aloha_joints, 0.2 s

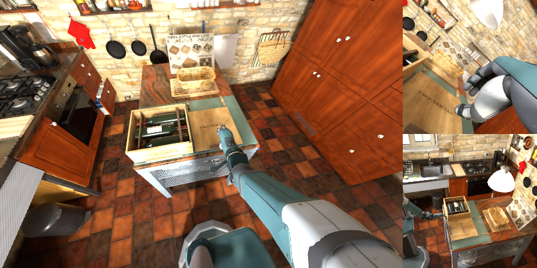R joints -81 11 134 -36 0, 130 541 1134, 9 56 -82, 13 81 57, 28, tips 15 25 125, 21 69 125, 4 68 126. Torso joints 701. Base. Head 75 55. Camera -41 243 1642, 15 55 -82, 97 -26 0
[-1.415, 0.190, 2.340, -0.635, -0.003, 0.30, 0.015, 0.025, 0.125, 0.021, 0.069, 0.125, 0.004, 0.068, 0.126, 0.701, 0.000, 0.000, 0.000, 1.307, 0.961]

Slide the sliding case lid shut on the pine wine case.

[-1.396, 0.258, 2.241, -0.455, -0.006, 0.30, 0.015, 0.025, 0.125, 0.021, 0.069, 0.125, 0.005, 0.069, 0.126, 0.701, 0.000, 0.000, 0.000, 1.304, 0.960]
